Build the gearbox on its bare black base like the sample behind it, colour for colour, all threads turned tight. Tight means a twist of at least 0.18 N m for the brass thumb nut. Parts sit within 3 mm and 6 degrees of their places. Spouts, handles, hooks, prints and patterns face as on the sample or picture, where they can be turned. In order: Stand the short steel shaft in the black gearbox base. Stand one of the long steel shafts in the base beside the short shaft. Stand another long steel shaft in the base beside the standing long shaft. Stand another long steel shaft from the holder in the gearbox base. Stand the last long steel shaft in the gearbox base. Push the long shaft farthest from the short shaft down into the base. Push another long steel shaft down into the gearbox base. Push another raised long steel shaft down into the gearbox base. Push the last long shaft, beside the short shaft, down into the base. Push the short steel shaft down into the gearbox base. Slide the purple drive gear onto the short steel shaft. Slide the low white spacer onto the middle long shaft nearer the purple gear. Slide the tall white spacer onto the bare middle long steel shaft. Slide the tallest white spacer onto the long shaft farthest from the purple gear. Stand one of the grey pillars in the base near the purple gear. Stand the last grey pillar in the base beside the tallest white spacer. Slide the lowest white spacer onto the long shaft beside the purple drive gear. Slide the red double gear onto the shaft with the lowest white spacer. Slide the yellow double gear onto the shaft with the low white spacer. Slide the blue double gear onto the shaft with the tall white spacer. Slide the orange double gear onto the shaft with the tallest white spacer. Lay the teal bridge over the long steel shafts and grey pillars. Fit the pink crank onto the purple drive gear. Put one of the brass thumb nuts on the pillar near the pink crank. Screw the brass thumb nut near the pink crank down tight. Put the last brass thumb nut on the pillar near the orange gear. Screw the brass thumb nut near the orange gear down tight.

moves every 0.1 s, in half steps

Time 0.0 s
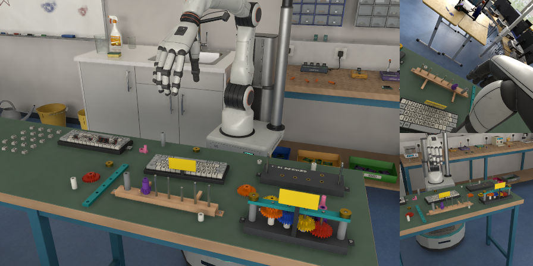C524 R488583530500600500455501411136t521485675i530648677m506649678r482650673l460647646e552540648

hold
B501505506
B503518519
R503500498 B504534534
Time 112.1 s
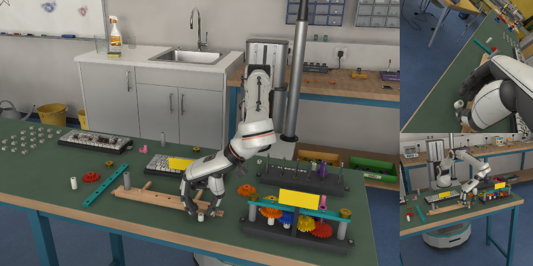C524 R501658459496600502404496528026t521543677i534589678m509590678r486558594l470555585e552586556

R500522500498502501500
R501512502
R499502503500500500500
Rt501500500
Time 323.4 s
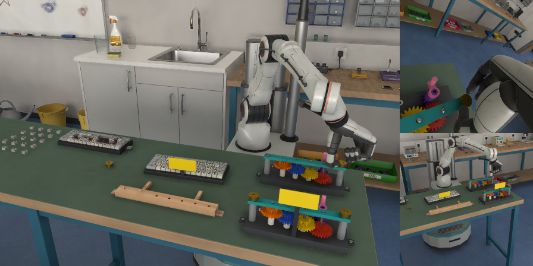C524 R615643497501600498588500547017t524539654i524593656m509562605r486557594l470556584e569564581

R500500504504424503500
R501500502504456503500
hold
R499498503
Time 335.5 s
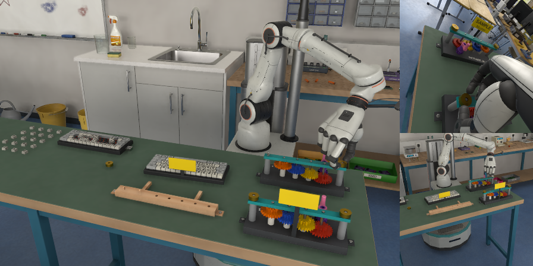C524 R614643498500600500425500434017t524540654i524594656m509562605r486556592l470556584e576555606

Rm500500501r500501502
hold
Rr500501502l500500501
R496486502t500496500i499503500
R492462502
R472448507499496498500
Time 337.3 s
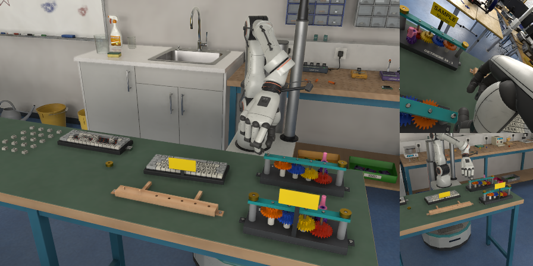C524 R553635510501600500446500416022t524536654i524597656m509562605r486557594l470556585e562554644

R393504524498488501500
R395504523498488501500
R393504522499488503500
R394504521499488503500
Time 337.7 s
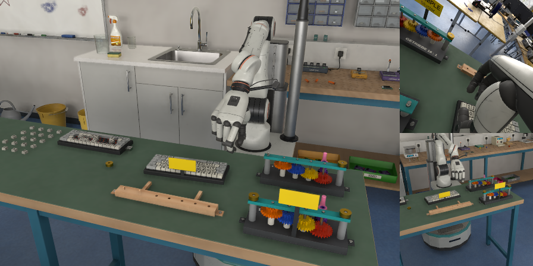C524 R527636515501600499457500410022t524536654i524597656m509562605r486557594l470556585e569554645

R397504522499488503500
R393504524499486503500
R395506523499486503500
R394506521499486503500
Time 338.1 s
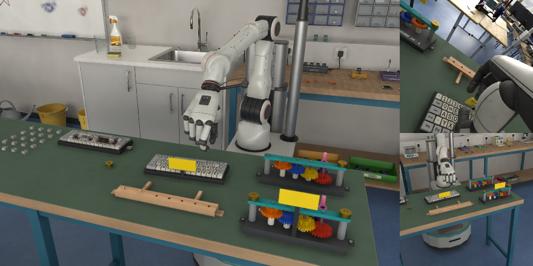C524 R505637520501600498466499406022t524536654i524597656m509562605r486557594l470556585e570553636

R394506521499486503500
R395504523499488503500
R396504525501488502500
R395504523501486502500
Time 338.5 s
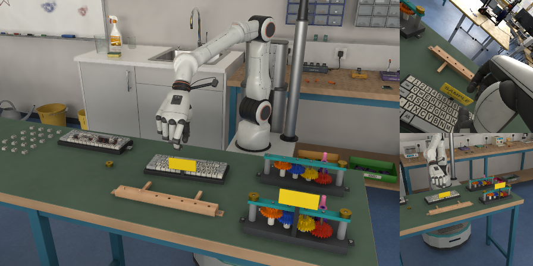C524 R481638525501600498476498403022t524536654i524597656m509562605r486557594l470556585e561552624

R397506522499486503500
R397506522499488503500
R397504522501488502500
R397504522501486502500
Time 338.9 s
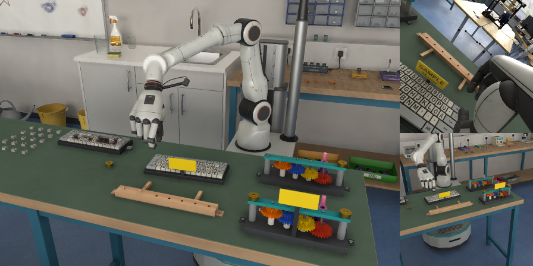C524 R458639529501600498487498401022t524536654i524597656m509562605r486557594l470556585e545554615

R397506522501486502500
R395510523499488503500
R397516522498488501500
R402524522500488500500
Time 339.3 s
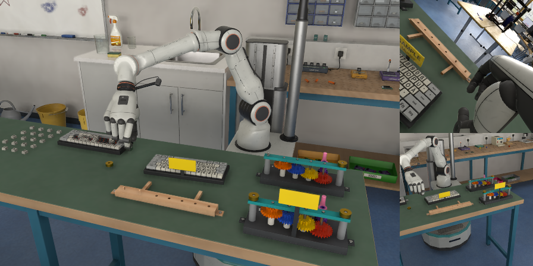C524 R435642534501600497497497400022t524536654i524597656m509562605r486557594l470556585e524562609

R403534521501488502500
R413544518499490503500
R432556516498492501500
R456558511499494503500
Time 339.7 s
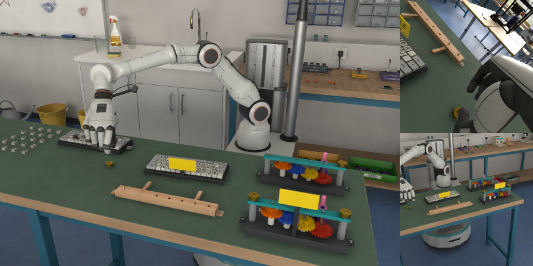C524 R416652538502600497506497400022t524536654i524597656m509562605r486557594l470556585e505575606

R478552504
R494532501
R501512502
hold
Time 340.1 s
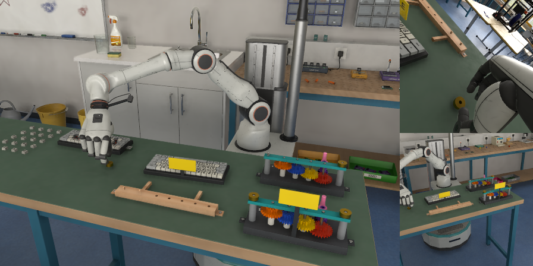C524 R413660538501600497507497400022t524536654i524597656m509562605r486557594l470556585e502579605

R503496501500500500500
hold
hold
R504514500
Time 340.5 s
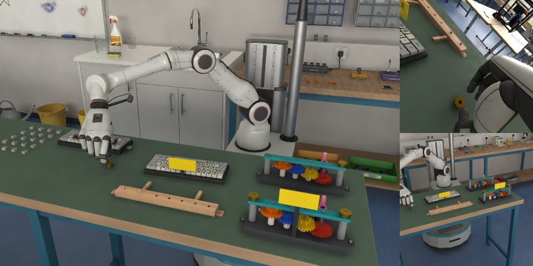C524 R413660538501600497507497400022t524536654i524597656m509562605r486557594l470556585e502579605

R506528499
R506530499
R504522500
hold
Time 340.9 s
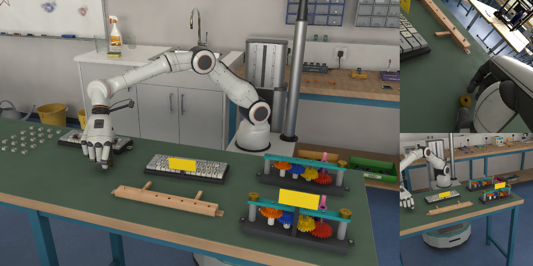C524 R414666538501600497507497400022t524536654i524597656m509562605r486557594l470556585e501580605

R503502501
hold
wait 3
R504498500
Rt500501501
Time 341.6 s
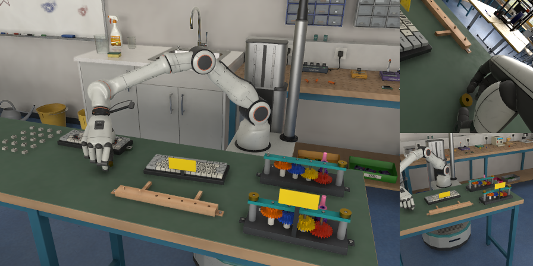C524 R414667538501600497507497400022t524536654i524597656m509562605r486557594l470556585e501579605

R504496500
hold
hold
hold
R501498502t501505499i501495500
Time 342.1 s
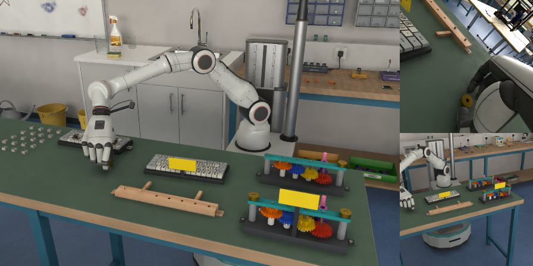C524 R414667538501600497507497400021t524537655i524596656m509562605r486557594l470556585e502579605

hold
R501498502i500495500
R501498502t500502500i500495500
Ri501495500
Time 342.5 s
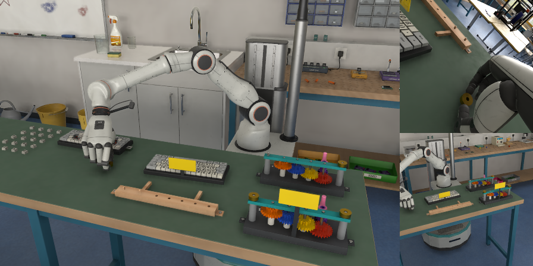C524 R414667538501600497507497400013t525542655i525590657m509562605r486557594l470556585e501579605

Rt499502500i500499500
Rt499500499i500498499l500500499
R503496501t500504498i500495497m500500496r500501496l501500497
Rt501507497i501491496r500500496l501500496
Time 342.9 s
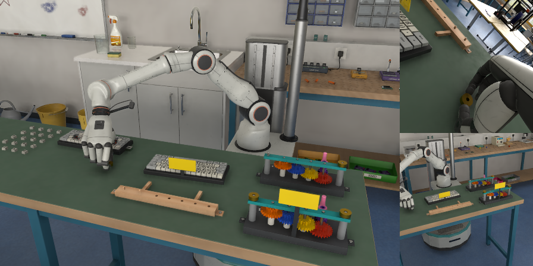C524 R414667538501600497507497400012t524542654i525588656m509562603r486558591l470556583e501579605

Rt501508497m500500495r500500496l501501496
Rt501509497i501491497m500500495r500500496l501501496
Rr499500496
Rt501509497m500500496r499501496l500501497
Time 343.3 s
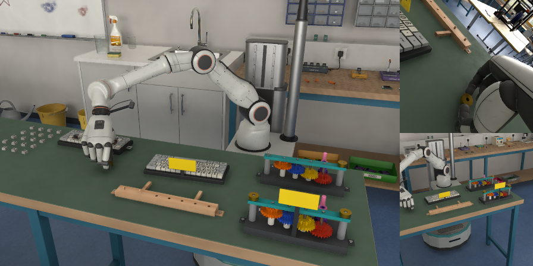C524 R414667538501600497507497400011t524543654i525588656m509562597r486557586l470557578e501579605

Rm500500496r500501496l500501497
R503496501m500500496r500501496l500501497
Rm500500496r500501496l500501497
hold
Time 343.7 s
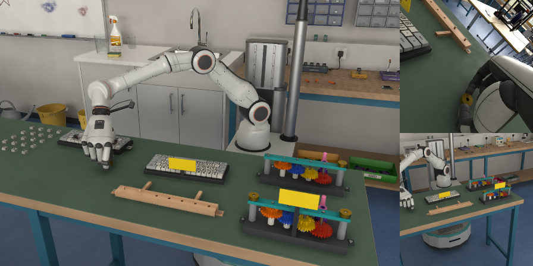C524 R414666538501600497507497400010t524543654i525588656m509562592r486558582l469559574e501579605

Rm500501497r499502498l500501498
hold
hold
R503488501t501509497m500501499r500502499
R503476501
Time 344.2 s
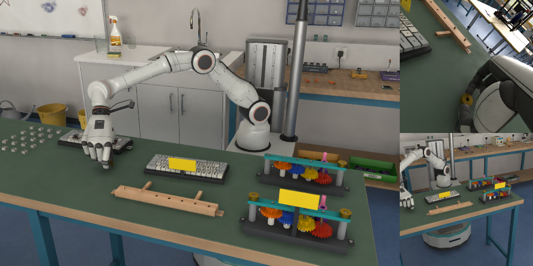C524 R414666538501600497507497400011t525543654i525588656m509563589r486560580l469560573e501579605

R509460500501496502500
R521448498500492500500
R546440493500484500500
R571440490500476500500
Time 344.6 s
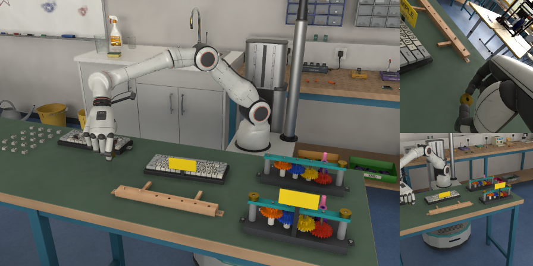C524 R418656538501600497514497401011t525543654i525588656m509564589r486561580l469560573e505576606

R589448485500468500500
R599458484501464497500
R604468484501464497500
R606474483501462497500
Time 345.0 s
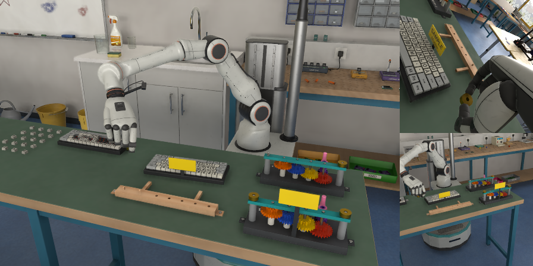C524 R438646534500600497538497407011t525543654i525588656m509564589r486561580l469560573e515568605

R606478483501462497500
R604482484503462496500
R606482485503462496500
R606482483502462495500
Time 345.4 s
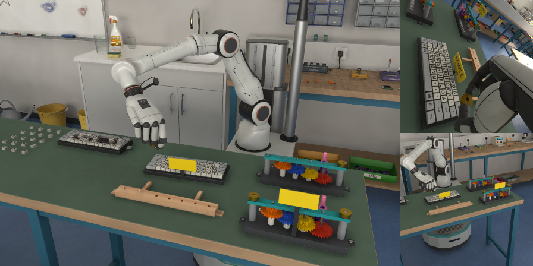C524 R461642531500600498562498422011t525543654i525588656m509564589r486561580l469560573e525562605

R604480484500462496500
R604482484501464497500
R604482484501464497500
R604482484503462496500
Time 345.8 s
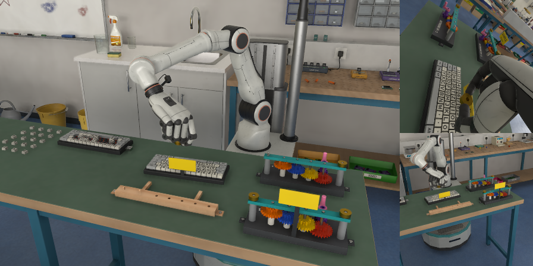C524 R483638527501600498582498442011t525543654i525588656m509564589r486561580l469560573e535559605

R604482484502462495500
R606480483500462496500
R606482483501462497500
R604482484501462497500
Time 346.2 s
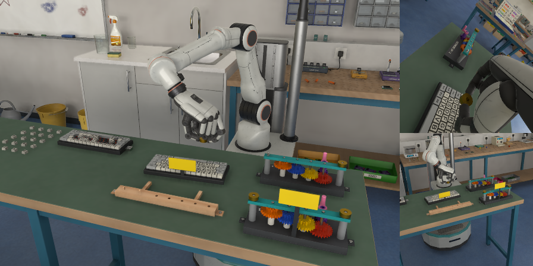C524 R506634524502600499595498468011t525543654i525588656m509564589r486561580l469560573e543557605

R602482485503464496500
R604480484503464496500
R603482483501462497500
R601482483501462497500
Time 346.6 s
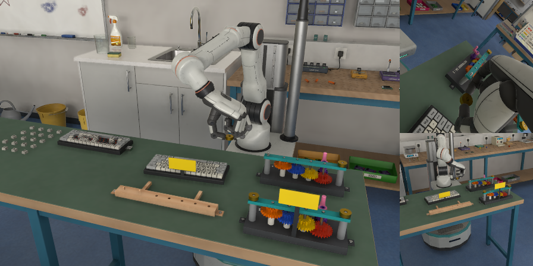C524 R528630520502600500600498495011t525543654i525588656m509564589r486561580l469560573e549556603

R604482484501464497500
R604484484501464497500
R598492485501464497500
R588504488500468496500
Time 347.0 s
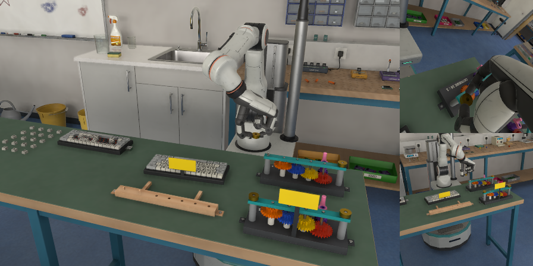C524 R550627516501600501597498523011t525543654i525588656m509564589r486561580l469560573e553556600

R563520491500478496500
R534530497501488497500
R513522500
hold
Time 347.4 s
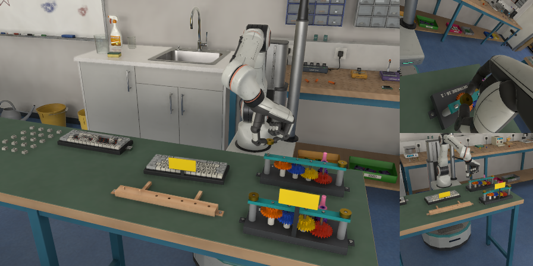C524 R559632515502600502594497534011t525543654i525588656m509564589r486561580l469560573e555557597

hold
hold
hold
hold
R496500502
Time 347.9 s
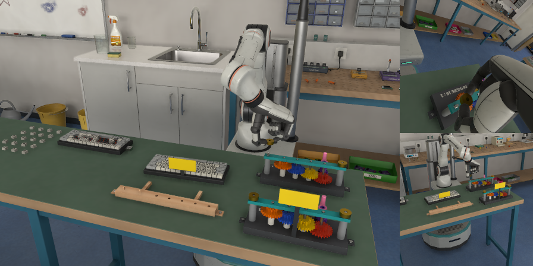C524 R559632515503600502594497534011t525543654i525588656m509564589r486561580l469560573e555557597

hold
hold
hold
R499512503
